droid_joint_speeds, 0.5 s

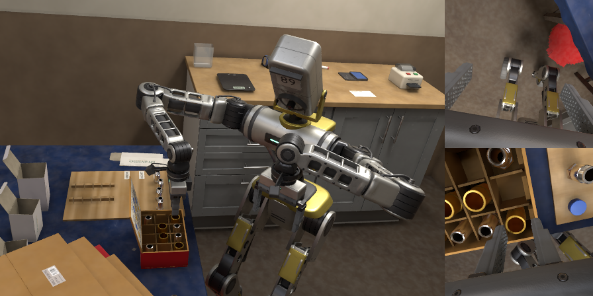R joints 103 54 -108 123 -89 80 -69, 367 -202 93, 1 -1 -100, -69 -73 0, 31. L joints 111 42 -85 110 -68 102 -109, 376 148 263, 0 0 -100, 0 -100 0, 110. Torso joints 363. Base. Camera 1248 521 995, -72 -47 -50, -59 80 11

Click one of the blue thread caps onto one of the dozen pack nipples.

[0.01, 0.25, -0.05, 0.01, -0.24, 0.07, -0.21, 0.65, 0.00, 0.00, 0.00, 0.00, 0.00, 0.00, 0.00, 0.00, 0.000, 0.000, 0.000, 0.000]
